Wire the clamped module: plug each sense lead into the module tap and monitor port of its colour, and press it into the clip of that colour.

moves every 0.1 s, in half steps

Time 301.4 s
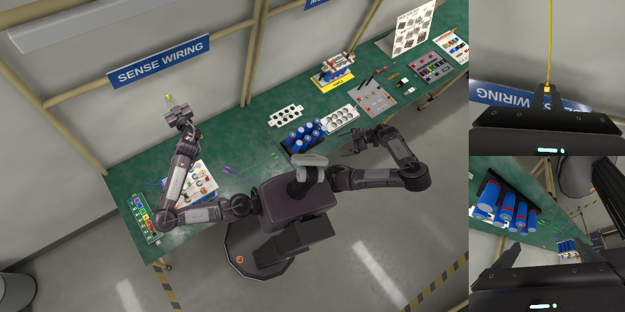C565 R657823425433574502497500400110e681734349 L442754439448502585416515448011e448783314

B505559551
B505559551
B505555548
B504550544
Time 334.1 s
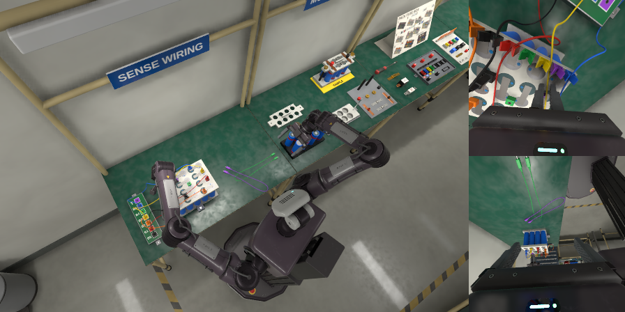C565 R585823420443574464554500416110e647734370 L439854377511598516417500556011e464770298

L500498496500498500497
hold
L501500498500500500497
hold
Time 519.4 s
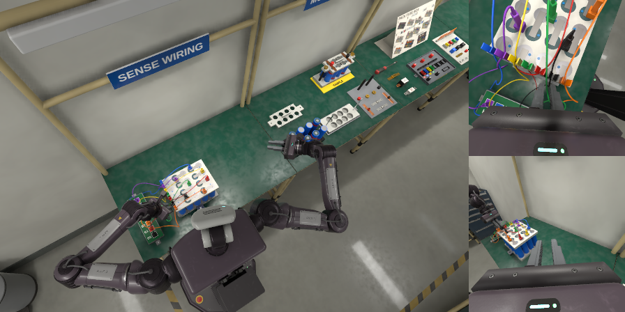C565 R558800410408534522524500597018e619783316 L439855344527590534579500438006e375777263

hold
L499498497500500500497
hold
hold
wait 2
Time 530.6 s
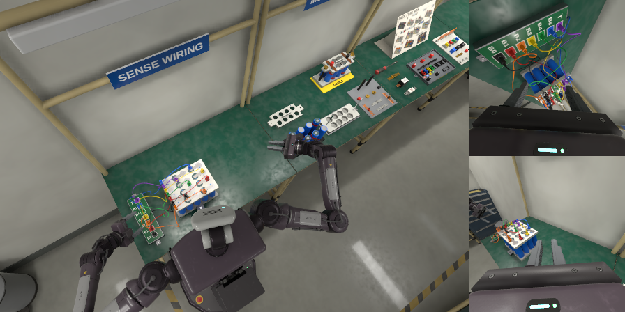C565 R558800410408534522524500597018e619783316 L407846324541560568467440573077e395771209

L445524431473468454500e521504478
L454520439473474461500e509498489
L460516451476480468500e504500498
L472512463482484476500
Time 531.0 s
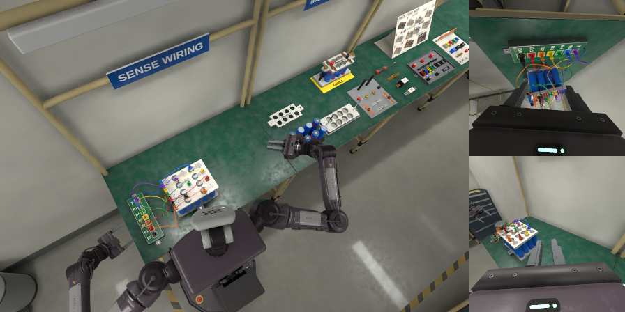C565 R558800410409534522524500597018e619783316 L395850310546560565436472571077e398772206

L481508474486490484500
L489506484492494490500
L495502492
hold
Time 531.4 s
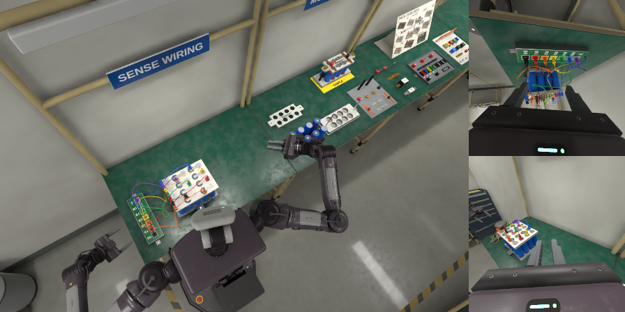C565 R558800410409534522524500597018e619783316 L393852307547560564431479570077e398772206

hold
hold
hold
hold
L503500499
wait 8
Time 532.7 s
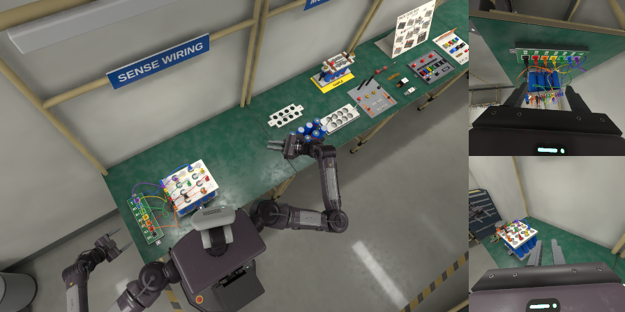C565 R558800410409534522524500597018e619783316 L393852308547560564431479570077e398772206

L504502498505506508460
L508506498510512518460
L514510497516520527460
L517512496519528536460
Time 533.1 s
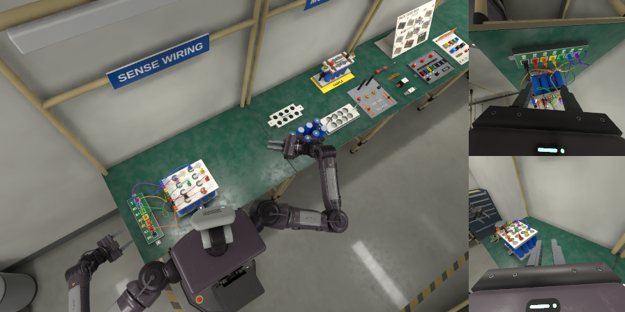C565 R558800410409534522524500597018e619783316 L395854307545562564444463574049e399771205

L519516496524532544464
L524518496528536549500e509500489
L525520495528538552500
L524518496529540555500
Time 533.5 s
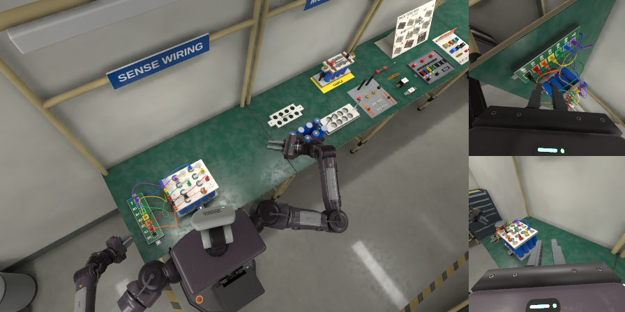C565 R558800410409534522524500597018e619783316 L400858307539565566485434574020e400770204

L524520496526540555500
L522520495525540554500
L522518495523542553500
L523518498522542555500
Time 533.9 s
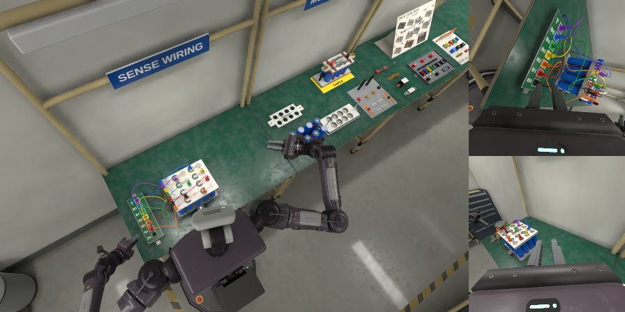C565 R558800410409534522524500597018e619783316 L405862306533567566529426560020e401768203

L523520498524542556500
L524520496522542555500e487482513
L522520495520542554500e482482517
L524518496519542555500e484488518
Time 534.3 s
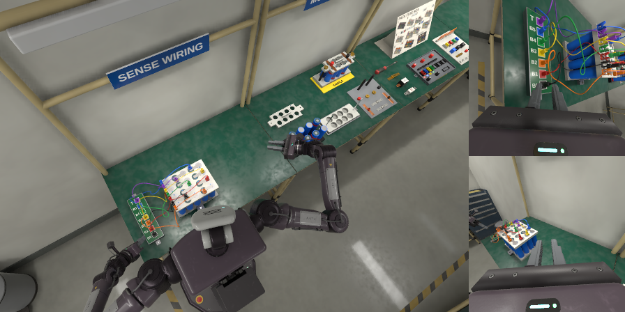C565 R558800410408534522524500597018e619783316 L410867306526569568578443528020e398764206

L522518495517542554500e481490521
L522518495515542555500
L521518497514540552500
L518516498513536546500e480502523
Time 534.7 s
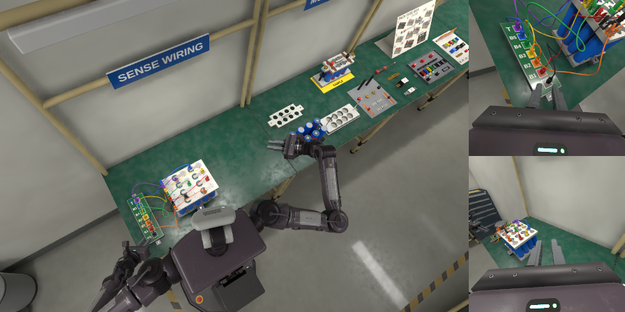C565 R558800410409534522524500597018e619783316 L415871306519570569597477496020e394763210

L517514496511530538500
L514512497508524532500
L509512504506516520500
L508514510504510512500
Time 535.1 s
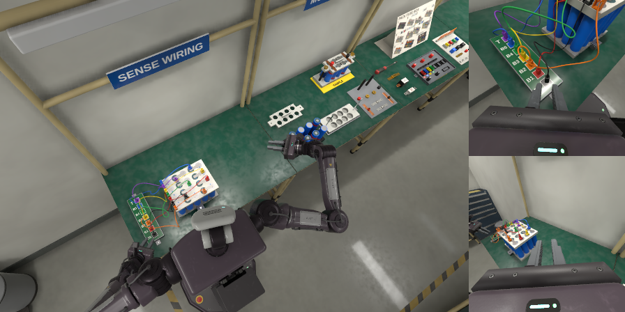C565 R558800410408534522524500597018e619783316 L417874306516570570598498479020e391765214

L505510508
hold
L501500498500500500500
hold
L500500500
L500506507
